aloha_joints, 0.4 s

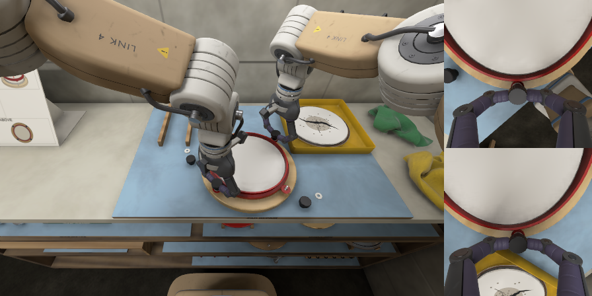R joints 107 -5 -129 42 -72 39 104, 522 -164 63, 0 0 -100, 83 56 0, 19, tips 0 -18 129, 0 18 130. L joints 121 -12 -117 92 -56 26 -119, 348 12 63, 0 0 -100, -70 -71 0, 19, tips 0 18 129, 0 -18 130. Torso joints 418. Base. Head 0 49. Camera 109 -1 484, 66 0 -75, 0 -100 0
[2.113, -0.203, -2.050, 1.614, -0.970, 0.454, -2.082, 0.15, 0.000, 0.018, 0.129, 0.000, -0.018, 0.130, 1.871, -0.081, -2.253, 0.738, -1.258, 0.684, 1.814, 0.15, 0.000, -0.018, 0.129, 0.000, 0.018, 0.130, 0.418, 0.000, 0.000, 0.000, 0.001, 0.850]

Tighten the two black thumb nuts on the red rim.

[2.117, -0.205, -2.048, 1.617, -0.969, 0.454, -2.086, 0.03, 0.000, -0.006, 0.112, 0.000, 0.018, 0.100, 1.863, -0.090, -2.243, 0.702, -1.285, 0.685, 1.868, 0.03, 0.000, 0.006, 0.111, 0.000, -0.019, 0.099, 0.418, 0.000, 0.000, 0.000, 0.003, 0.851]
